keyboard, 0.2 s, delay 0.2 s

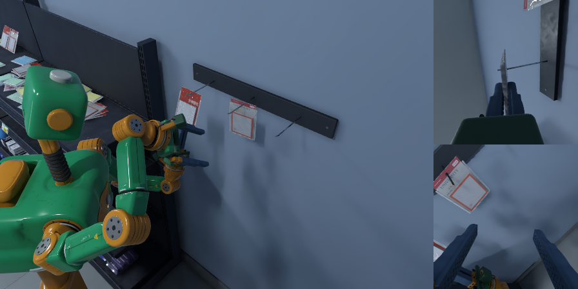R -39 551 669, 65 60 46, 13 51 -85, 80. L -104 607 857, 24 -93 29, 62 37 70, 5. Camera 1873, 0 63 78, 100 0 0

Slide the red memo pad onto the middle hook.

L> a8 r5 s10 x5
